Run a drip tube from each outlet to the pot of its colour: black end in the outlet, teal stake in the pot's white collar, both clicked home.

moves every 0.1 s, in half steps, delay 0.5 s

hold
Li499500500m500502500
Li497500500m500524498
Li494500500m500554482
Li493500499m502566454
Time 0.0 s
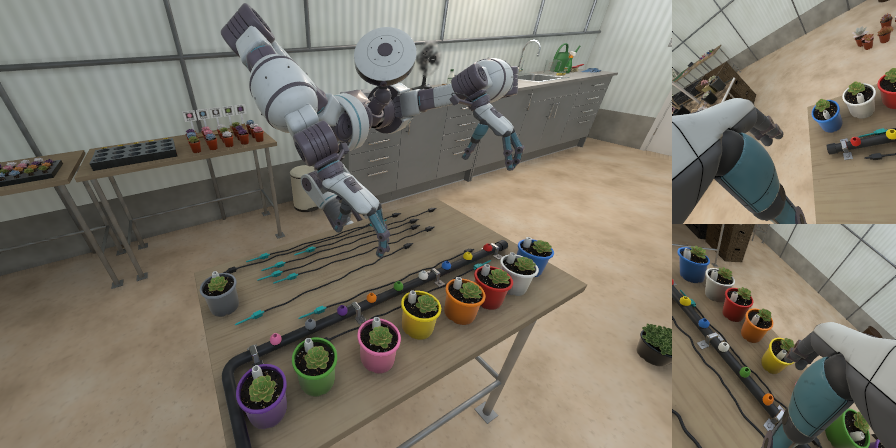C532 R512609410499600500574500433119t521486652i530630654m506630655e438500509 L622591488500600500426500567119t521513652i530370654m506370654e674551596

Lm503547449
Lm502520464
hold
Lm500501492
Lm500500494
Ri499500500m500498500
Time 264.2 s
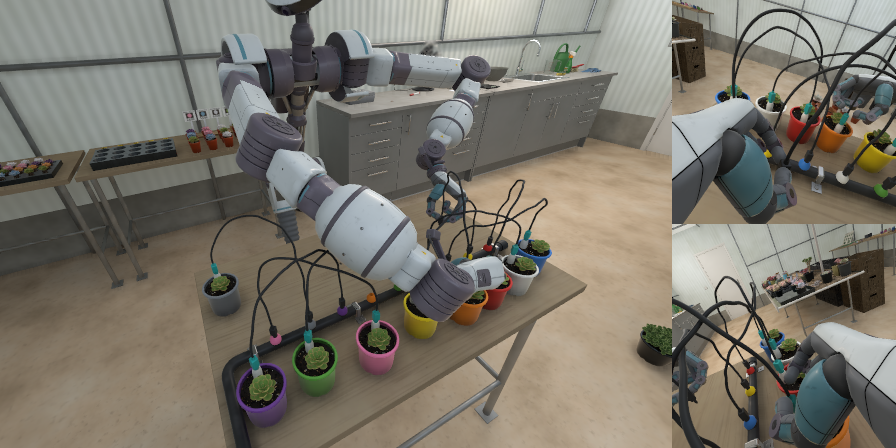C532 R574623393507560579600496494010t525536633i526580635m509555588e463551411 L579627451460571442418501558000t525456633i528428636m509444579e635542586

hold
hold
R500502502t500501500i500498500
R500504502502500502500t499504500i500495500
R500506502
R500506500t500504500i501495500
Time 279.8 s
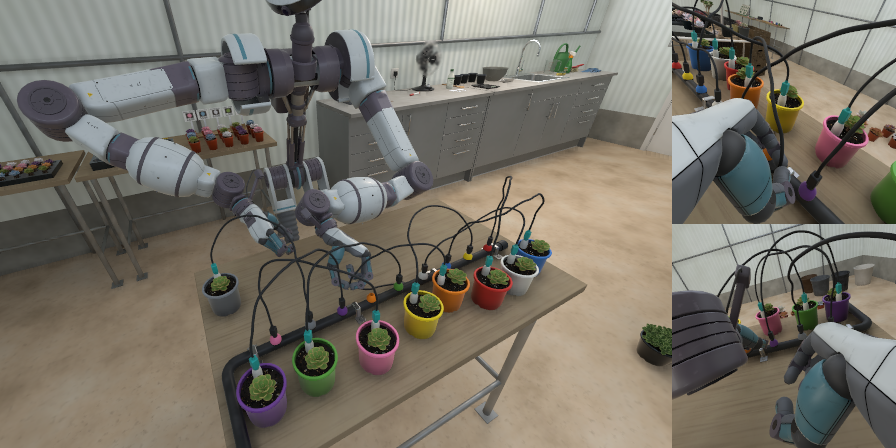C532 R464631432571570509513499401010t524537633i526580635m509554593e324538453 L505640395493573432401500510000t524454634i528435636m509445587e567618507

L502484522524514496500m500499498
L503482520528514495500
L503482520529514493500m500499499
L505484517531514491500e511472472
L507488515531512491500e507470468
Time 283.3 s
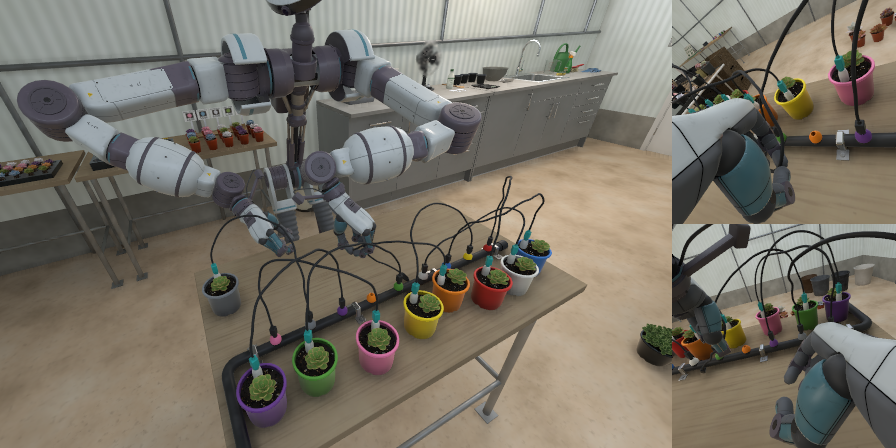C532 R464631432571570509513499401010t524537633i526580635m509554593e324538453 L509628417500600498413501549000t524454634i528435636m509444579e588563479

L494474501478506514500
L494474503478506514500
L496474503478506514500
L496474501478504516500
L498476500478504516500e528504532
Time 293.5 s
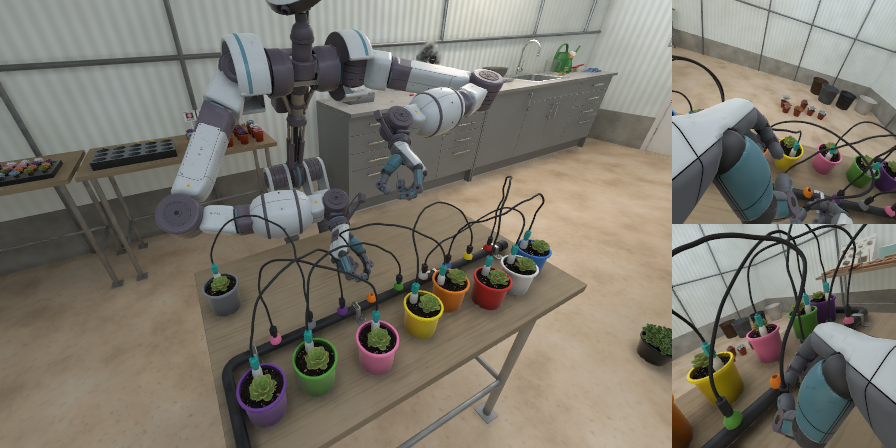C532 R516642408560564452445488417000t523542633i527570636m509556579e388608439 L538595434451569447427501568012t524464633i526419635m508446592e633550550

R507496470512512502500 L490570534502478500500e487554482
R507498479511508502500t505526486i506474481 L485566529502480500500e485554474
R503502483506506501500 L477560518502484500500e482556465
R502506486504504501500 L471554511500486498500e479558459
R501506492 L468546503500488498500
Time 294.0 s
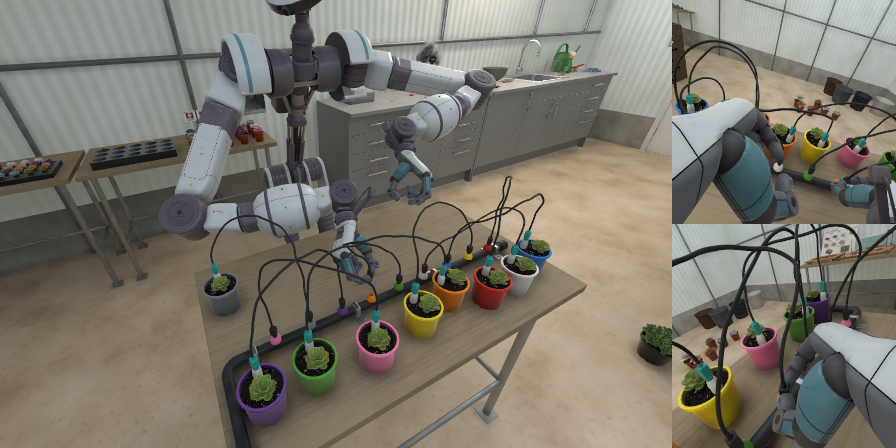C532 R517637399554571454436499423000t523542633i527570636m509556579e393607436 L546607446456570444421500562012t524464633i526419635m508446592e634552567

L468538501500490500500
L480524501
L492510501
hold
hold
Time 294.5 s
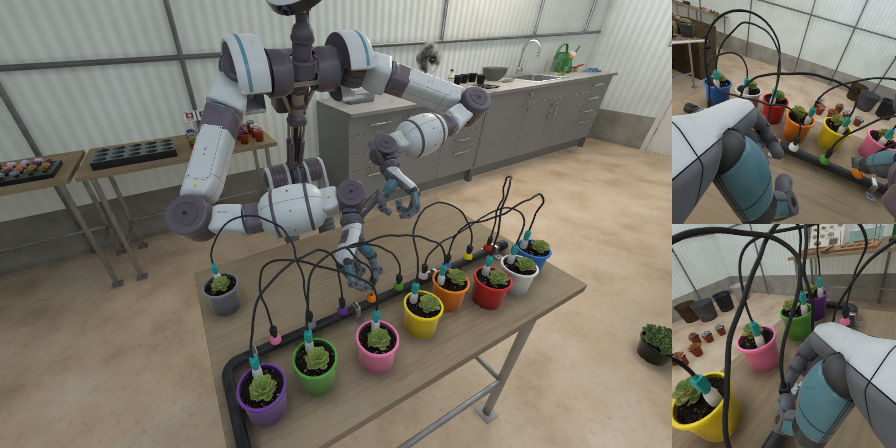C532 R518638394550574456432503427000t524543633i527570636m509556579e398608435 L541623451466571438413501549012t524464633i526419635m508446592e630566561

R500502500
R500504498502502500500
R498508498504502501500
R498510498505500503500
R500510498e499494496
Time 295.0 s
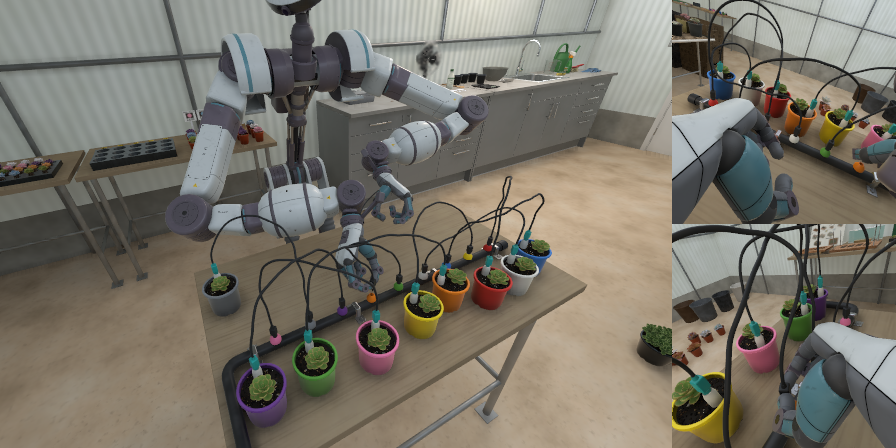C532 R518638394550574456432503427000t523543633i527571636m509556579e398608435 L538627451468570437411500546012t524464633i526419635m508446592e627573556

R500510498e499496496
R500510500
R498512502502500500500
R500508500
R500508500
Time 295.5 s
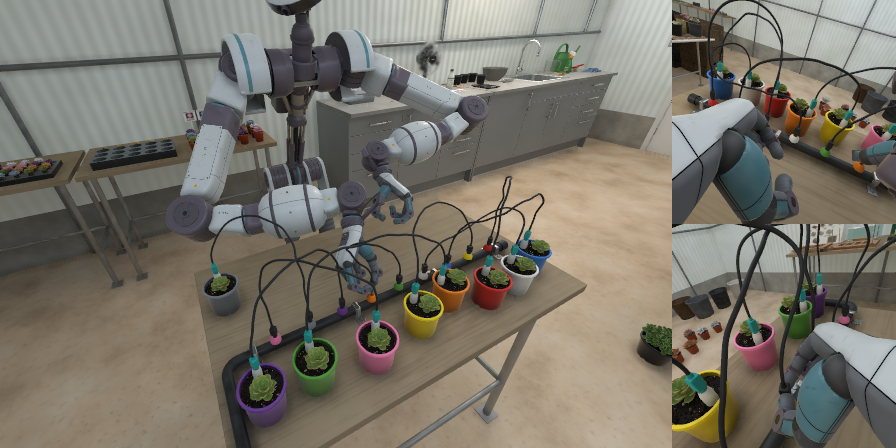C532 R518640394549576458431504427000t523543633i527571636m509556579e398608435 L538627451468571437411500546012t524464633i526419635m508446592e627573556

R500508502
hold
hold
R503506504
R503508504t506526486i506473480
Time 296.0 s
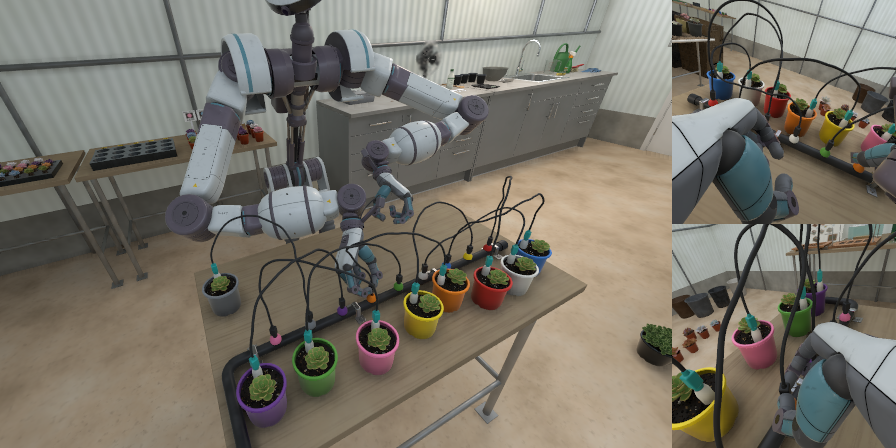C532 R518641393549576458431505427000t524543633i527571636m509556579e398608435 L538627451468571437411500546012t524464633i526419635m508446592e627573556

R503512504
R505514503
R505516503
R505520503
R505522503
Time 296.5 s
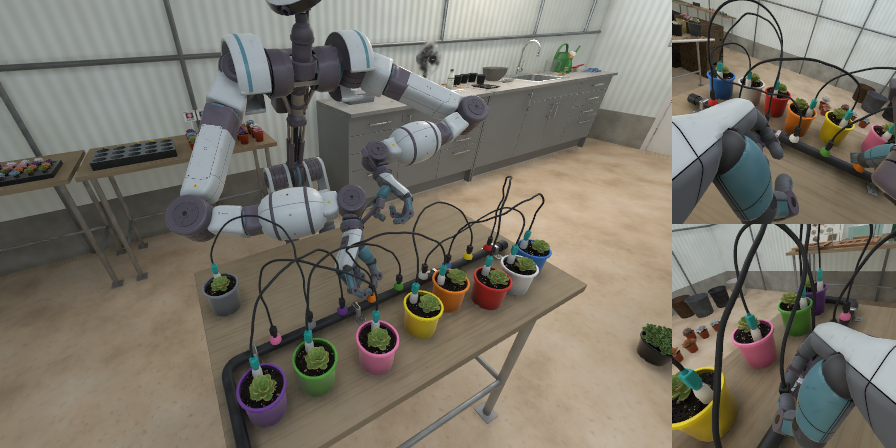C532 R518642393549576458431505428000t524543633i527571636m509556579e398608435 L538627451468571437411500546012t524464633i526419635m508446592e627573556

R507526503t504526485i506474482
R507522503
R507524503
hold
R505522503
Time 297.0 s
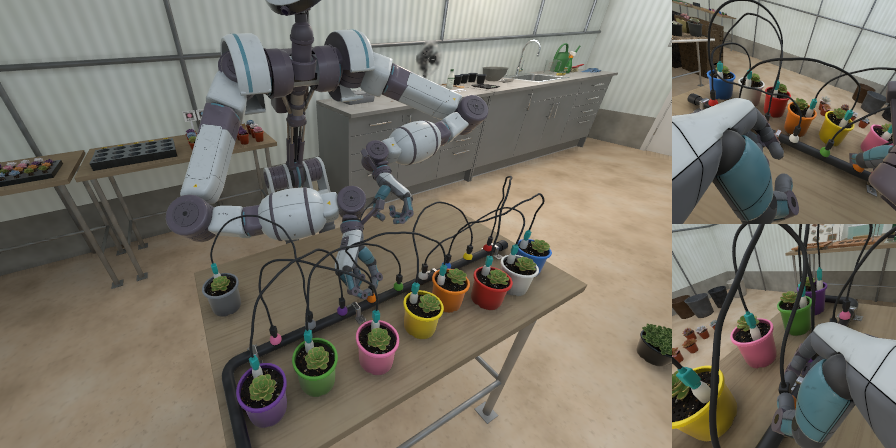C532 R518643393549576458431505428000t524543633i528571636m509556579e398609436 L538627452468571437411500546012t524464633i526419635m508446592e627573556

R505516503
R505510503e502498498
hold
R505510503
hold
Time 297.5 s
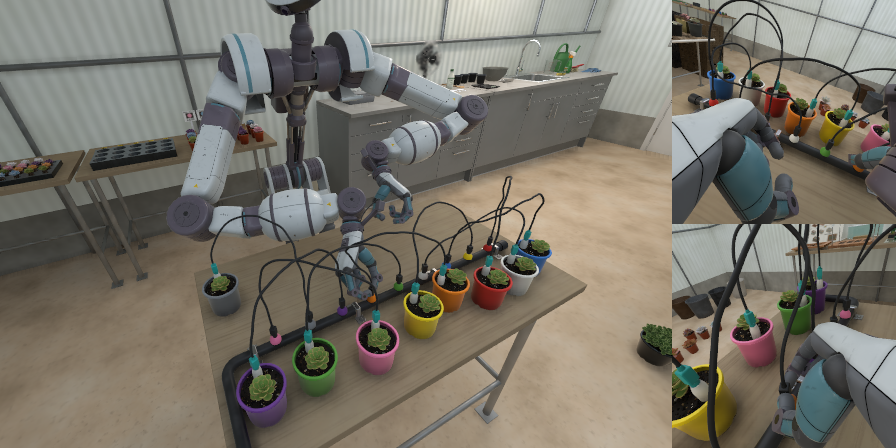C532 R518644393550576457431504428000t524542633i527571636m509556579e398609436 L538627452468571437411500546012t524464633i526419635m508446592e627573556

hold
R502506502t502514493i503486492
R498502500t500499500i500499500
R498500502i500501500
R496498503498500500500t500499500
R489490508492500501500t500499500i500501500
R480484515488498502500i500501500
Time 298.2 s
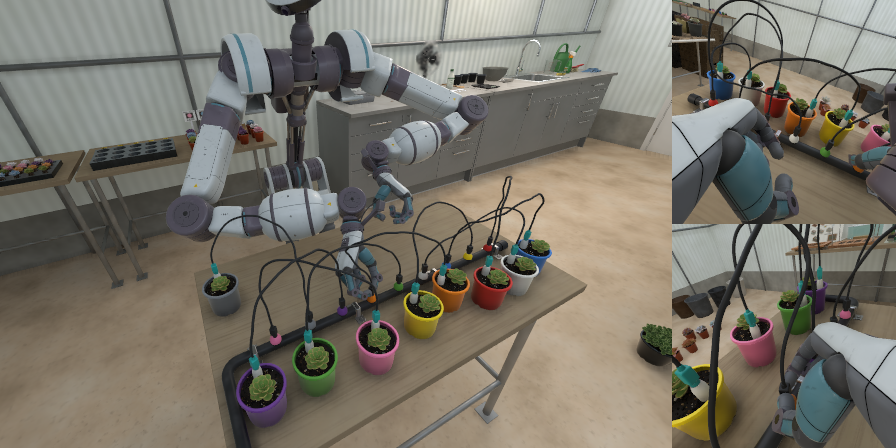C532 R518643393549576458431504428000t524542633i527571636m509556579e398608436 L538627451468571437411500546012t524464633i526419635m508446592e627573556

R475478520490496500500t500495499i499505499m500500501
R472474525496494501500t500492500i498510499m500499506e465486498
R470466529500490500500t500494500i499508499m500500507e459478495
R474460537500486498500t500498501m500500507e453474496
R479458544495478493500t500501500m500500507e439474500
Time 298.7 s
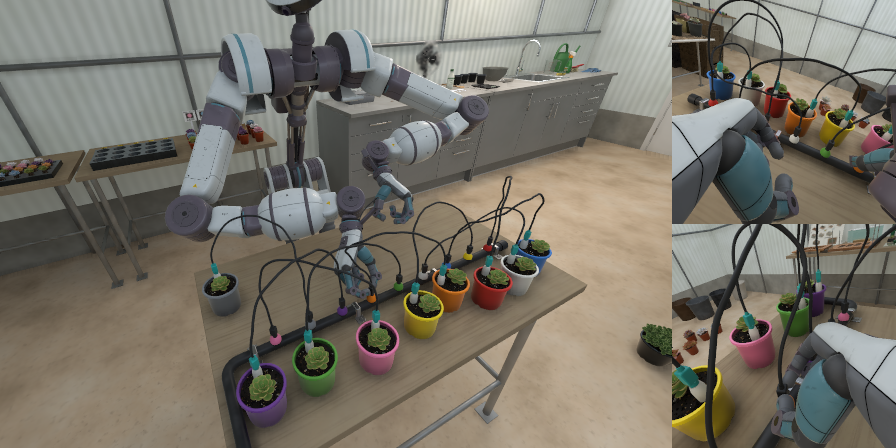C532 R516642394549575456431502427003t524540633i527572637m509556579e397608436 L538627451468571437411500546012t524464633i526419635m508446592e627573556

R484460549492470487500m500499506e428470504
R489466544491466483500e422468507
R496470539490466479500m500500502e425466511
R503474532490466479500e429464512
R509474529492466479500m500500501e435462511
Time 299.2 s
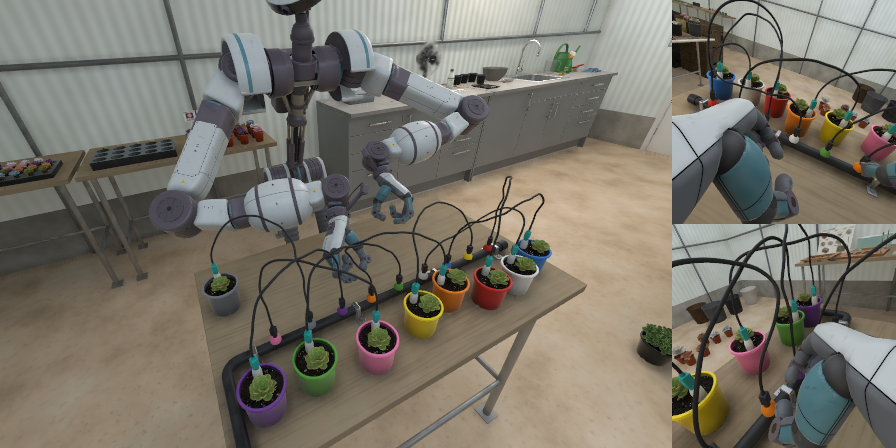C532 R510633402553573457438499422014t524534633i526582635m509555587e388604436 L538626451467570437411500546012t524464633i526419635m508446592e627573556

R512472522494466479500e439458508
R513468518497464480500e444454503
R516458511497462482500e449448498
R521446505499462484500e458444491
R524434500499462484500e467440485
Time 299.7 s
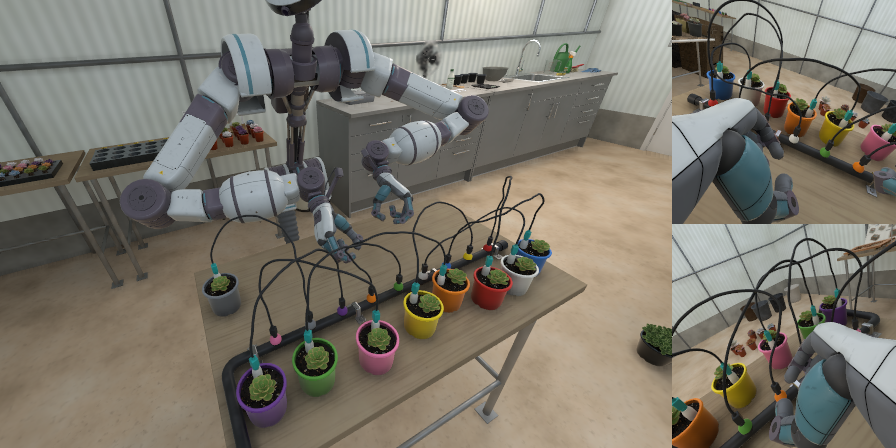C532 R510625413573561470462499407013t524535633i526582635m509554592e370597438 L538626451468570437411500546012t524464633i526419635m508446592e627573556

R528430499502462486500e475440482
R532424497502460486500e482440479
R534422494502460488500e492438475
R535426492502460488500e499438470
R537428492504460489500
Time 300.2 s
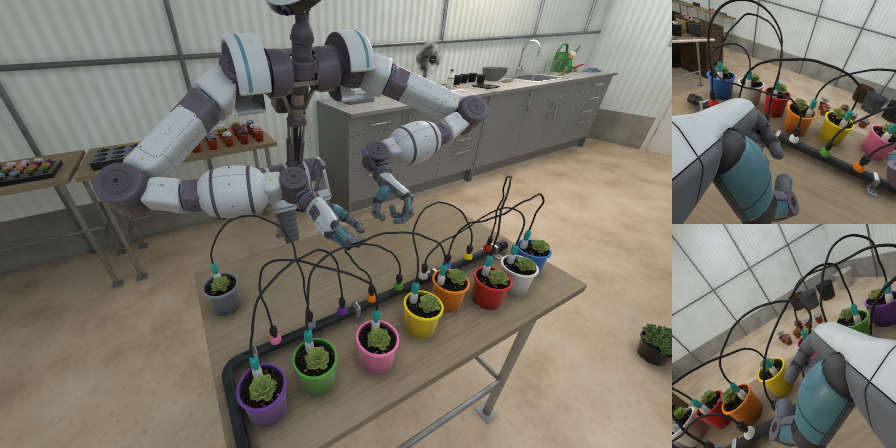C532 R515613418587548493493499400013t524535633i526582635m509554593e358585438 L538627451468571437411500546012t524464633i526419635m508446592e627573556

R539438489505460491500
R539446489503462493500
R533466488501466496500
R529480489500472498500
R525490490500476500500
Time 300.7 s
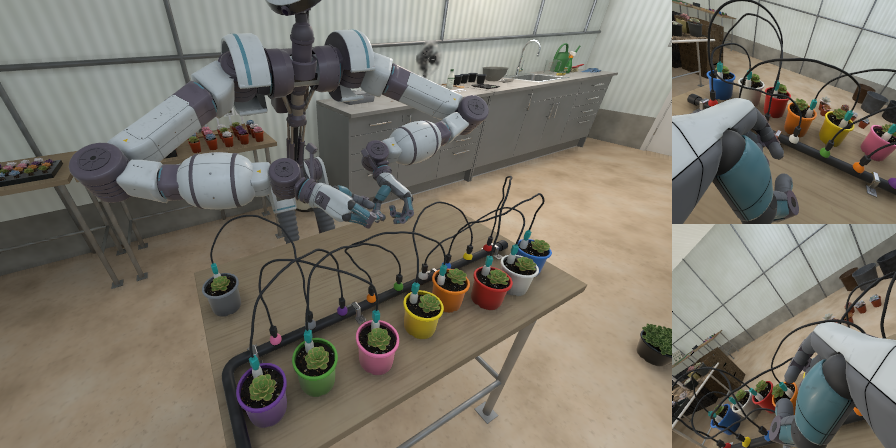C532 R523595419589539524526499403013t524535633i526582635m509554593e355571432 L538627451468570437411500546012t524464633i526419635m508446592e627573556

R525494492500478502500
R525496490499480504500
R525498490497480505500
R524498488495480505500
R528498485493478507500
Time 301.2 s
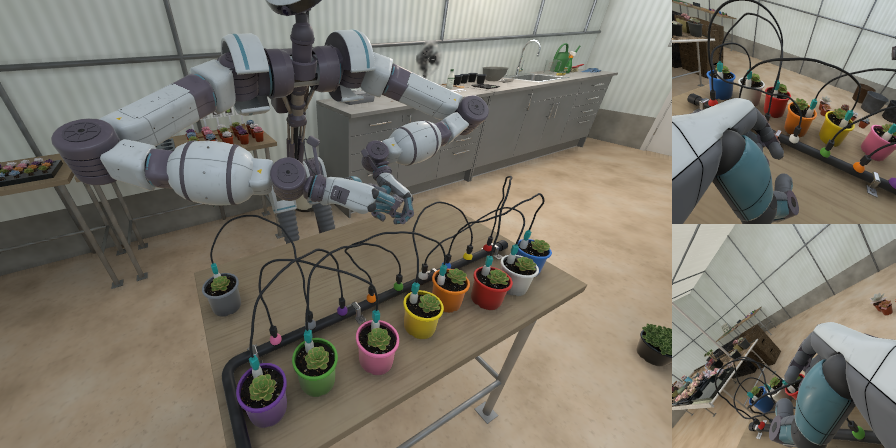C532 R531586418580535549553500415013t524535633i526582635m509554593e361553422 L538627451468571437411500546012t524464633i526419635m508446592e627573556

R534496482489474510500
R541496479486470513500e611376475
R545498476484468515500
R547500476482466515500
R546494474480466514500
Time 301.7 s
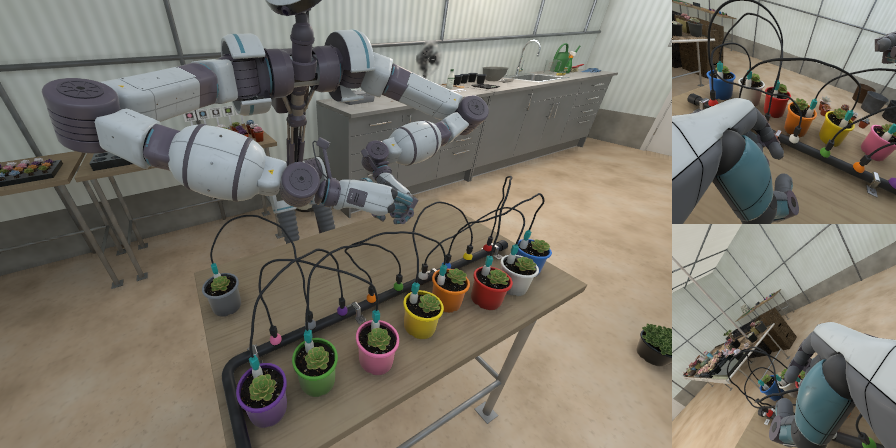C532 R537585416569538562567500426013t524535633i526582635m509554593e374532412 L538627451468571437411500546012t524464633i526419635m508446592e627573556

R544496474478466512500
R542496475479468510500e602460505
R542496475479468510500e590484503
R540500475479468508500e577502501
R540504475481466505500e575518500
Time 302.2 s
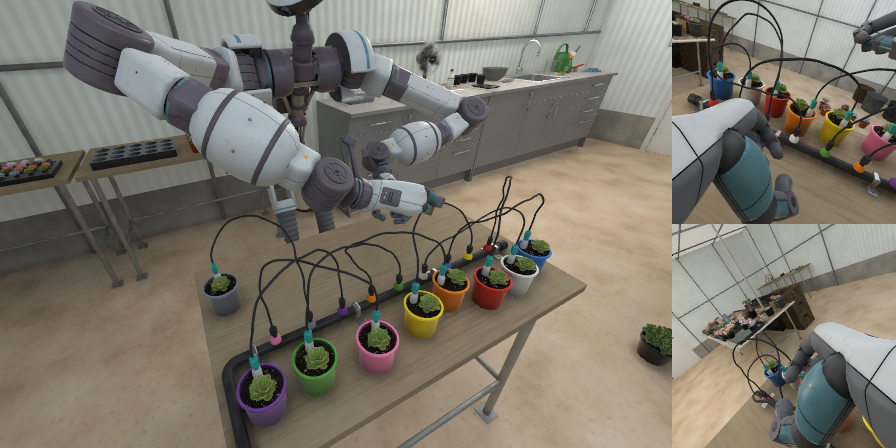C532 R546585411546552572585500447013t524535633i526582635m509554593e401504406 L538627451468570437411500546012t524464633i526419635m508446592e627573556

R540502475482464503500e575532498
R540506475482464503500e575542498
R540518473482464501500e575552500
R540522473484464501500e580556505
R538528473484464499500
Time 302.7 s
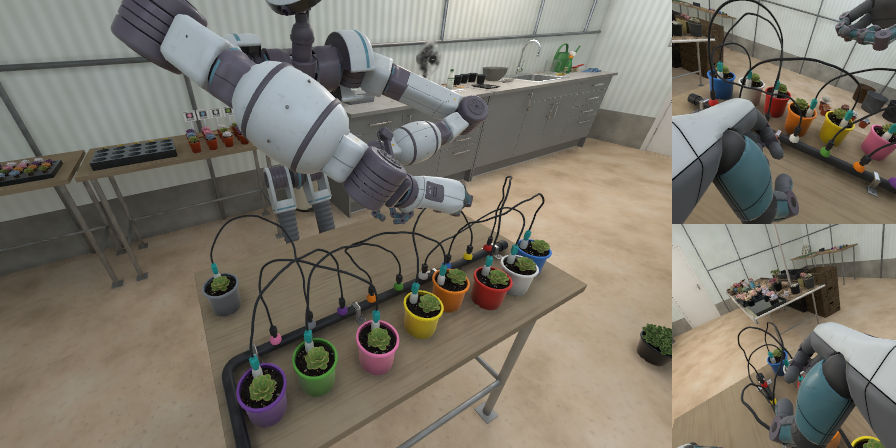C532 R555585404520568571596500473013t524535633i526582635m509554593e426495407 L538627451468571437411500546012t524464633i526419635m508446592e627573556

R534534476484464499500 L500500500
R529536479483464497500e580560515
R524538484483464497500e570564517
R516542487483466495500e559564514
R512546490483466495500e556558519
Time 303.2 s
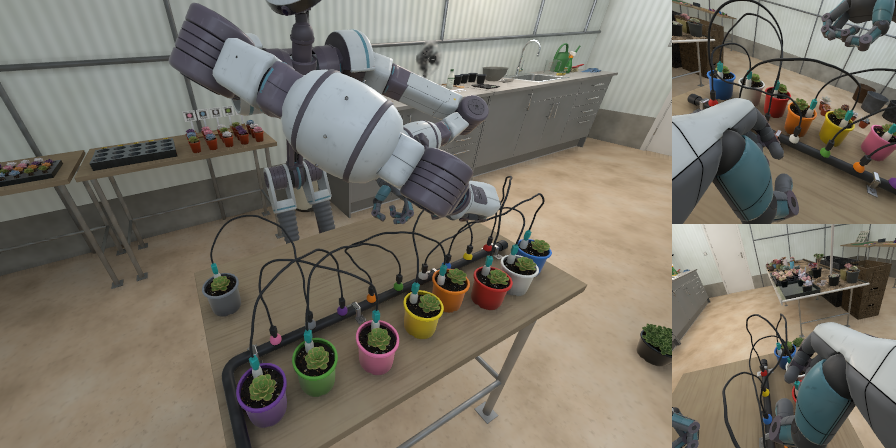C532 R564589397497578562600500505013t524535633i526582635m509554593e445506406 L538627451468571437411500546012t524464633i526419635m508446592e627573556

R507554493485466492500e552552522
R506558497485468492500
R506550497487474494500
R504538499491482495500
R502520500495490497500
